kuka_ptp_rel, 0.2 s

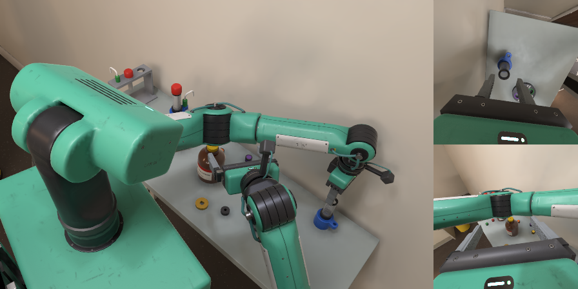R joints 38 5 -39 138 -137 84 12, 412 96 1144, 34 87 -35, 93 -37 0, 110. L joints 74 2 -67 65 -115 101 -22, 674 -53 957, 1 -1 -100, -98 -19 0, 49. Torso joints 643. Base. Camera 16 -303 1768, 44 53 -73, 80 -59 6

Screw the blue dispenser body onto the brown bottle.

L: PTP_REL {A1 -0.95, A2 -0.01, A3 -0.74, A4 -0.86, A5 -0.58, A6 -1.48, A7 -0.65}
